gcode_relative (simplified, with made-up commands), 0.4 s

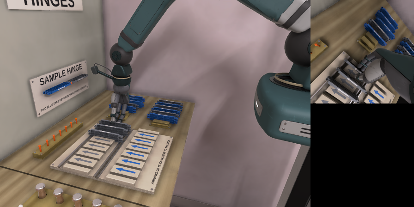R 592 91 45, -8 60 -80, 11 -79 -60, 18, tips 15 30 125, 24 63 126, 7 63 125. Base. Camera 215 647 414, 34 -85 -41, -92 -39 4

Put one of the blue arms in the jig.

G91 G1 X-0.1 Y1.7 Z-0.4 A0.0 B0.0 C0.0 S15.1
M100 (thumb) -0.1 3.6 -1.0
M100 (index) 0.0 -1.5 -0.1
